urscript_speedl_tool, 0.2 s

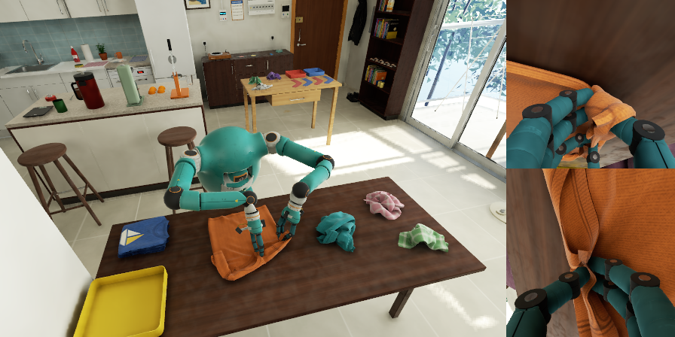R -10 928 696, 17 84 -51, -29 54 79, 0, tips 0 -9 146, 12 5 147, -12 4 148. L 92 925 772, -34 89 -32, 60 -6 -80, 0, tips 0 8 147, 12 -5 148, -12 -5 148. Base. Camera 959, -3 58 82, 100 5 0

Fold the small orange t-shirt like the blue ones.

speedl(in_tool([0.000, 0.000, 0.000, 0.00, 0.00, 0.00]), a=5) # right
rq_move(255) # right
set_thumb([0.000, 0.012, -0.007]) # right
set_index([0.000, -0.009, -0.005]) # right
set_middle([0.000, -0.008, -0.005]) # right
speedl(in_tool([0.000, 0.000, 0.000, 0.00, 0.00, 0.00]), a=5) # left
rq_move(255) # left
set_thumb([0.000, 0.000, 0.000]) # left
set_index([0.000, 0.000, 0.000]) # left
set_middle([0.000, 0.000, 0.000]) # left
set_base([0.000, 0.000, 0.00])
